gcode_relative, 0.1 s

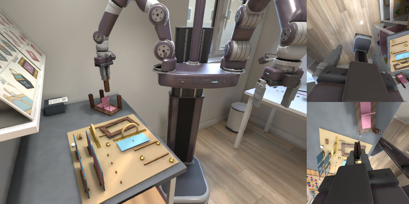R 13 -524 275, 1 0 -100, -86 50 -1, 21. L 425 164 325, 0 0 -100, 0 -100 0, 94. Base. Camera 923 -259 578, -89 2 -45, 1 100 1

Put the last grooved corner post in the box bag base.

T1 G91 G1 X-5.3 Y-1.9 Z-11.8 A0.0 B0.2 C-0.9 S0.3
